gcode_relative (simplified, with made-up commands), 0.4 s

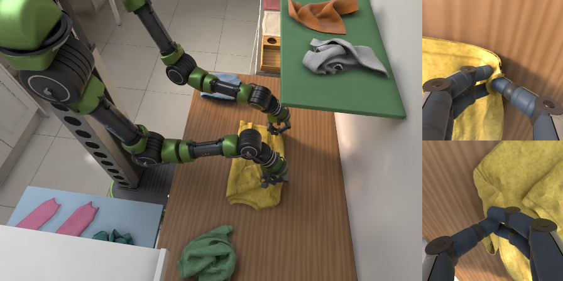R 666 -214 897, 26 -1 -97, -93 28 -25, 0, tips 0 -1 140, 12 2 144, -12 7 145. L 690 51 832, 21 -1 -98, 98 3 21, 0, tips 0 7 143, 12 -7 144, -12 -7 144. Base. Camera 479 -593 1766, -7 51 -86, 99 14 0

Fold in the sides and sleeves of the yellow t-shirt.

T1 G91 G1 X-28.7 Y1.8 Z-1.7 A-0.5 B-4.1 C0.0 S0.0
T2 G91 G1 X-6.2 Y-0.5 Z0.7 A-0.6 B-3.8 C0.0 S0.0
